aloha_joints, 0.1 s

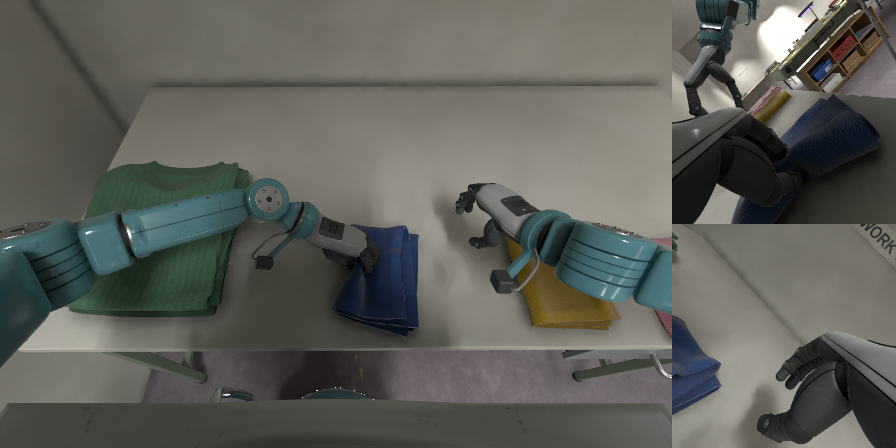R joints 37 70 -64 137 7 -56 71, 422 -232 920, 26 6 -96, 94 20 27, 44, tips 15 18 124, 21 76 125, 4 77 125. L joints 56 25 -82 85 107 -41 -68, 386 -43 827, -6 -33 -94, 16 93 -33, 6, tips 18 -39 122, 21 -59 124, 5 -59 124. Torso joints 333. Base. Head 0 57. Camera 129 0 1375, 54 0 -84, 0 -100 0
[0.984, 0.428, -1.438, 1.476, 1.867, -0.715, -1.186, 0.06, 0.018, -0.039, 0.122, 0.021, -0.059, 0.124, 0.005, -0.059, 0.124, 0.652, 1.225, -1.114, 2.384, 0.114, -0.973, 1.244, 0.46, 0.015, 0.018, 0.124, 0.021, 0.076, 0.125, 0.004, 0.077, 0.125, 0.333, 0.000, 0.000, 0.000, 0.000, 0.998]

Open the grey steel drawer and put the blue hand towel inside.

[1.051, 0.432, -1.483, 1.530, 1.845, -0.697, -1.095, 0.00, 0.019, -0.063, 0.111, 0.020, -0.040, 0.116, 0.005, -0.051, 0.120, 0.650, 1.224, -1.115, 2.383, 0.111, -0.973, 1.245, 0.46, 0.015, 0.017, 0.124, 0.021, 0.076, 0.125, 0.004, 0.077, 0.125, 0.334, 0.000, 0.000, 0.000, 0.000, 0.998]
